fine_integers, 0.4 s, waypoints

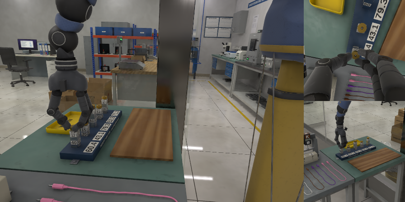R 47 -1019 108, 1 0 -100, 3 100 0, 10, tips 0 -18 175, 15 18 177, -15 12 177. Base. Camera 629 -837 373, -94 12 -31, 12 99 3
4721,-101902,10822,470,31313,-53,1008,0,-1757,17546,1517,1806,17740,-1517,1196,17732,0,0,0

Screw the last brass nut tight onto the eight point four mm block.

3956,-101918,10843,13383,28377,-90,0,0,381,16551,1517,123,17047,-1517,-513,16976,0,4,2
